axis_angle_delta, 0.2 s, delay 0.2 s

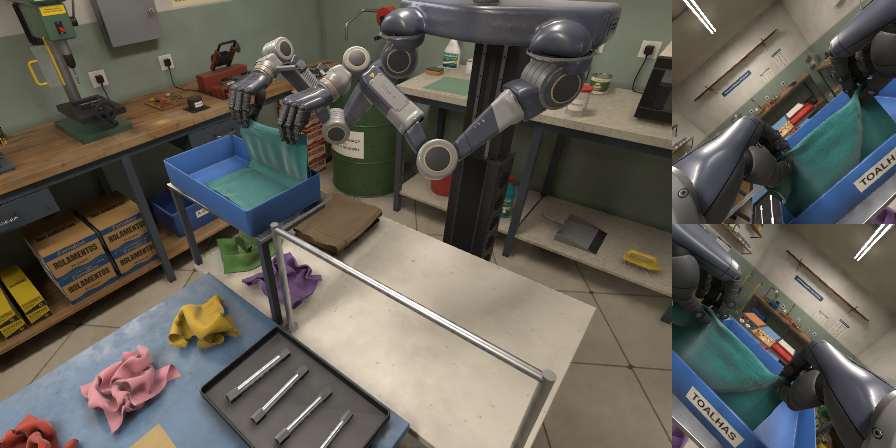R 516 -378 455, 43 13 -89, 85 28 45, 0, tips 16 39 124, 17 55 126, 5 52 127, -12 51 120, -28 49 109. L 507 -218 456, 44 -8 -90, -88 17 -44, 0, tips 16 -40 123, 22 -57 126, 3 -55 125, -13 -49 122, -27 -51 109. Base. Camera 1056 517 845, -55 -59 -58, -71 71 -5

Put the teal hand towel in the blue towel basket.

right position: 3.2 0.5 -1.4; rotation: -0.14 0.99 0.01 2.7; gripper: 0.0; thumb: 0.3 2.7 -1.2; index: 0.3 -1.8 -0.7; middle: 0.0 -1.1 -0.5; little: 0.0 0.0 0.0
left position: 3.6 0.3 -1.4; rotation: 0.03 0.98 0.19 2.5; gripper: 0.0; thumb: 0.2 -2.3 -1.1; index: -0.2 1.7 -0.7; middle: 0.1 0.8 -0.4; ring: 0.0 0.0 0.0
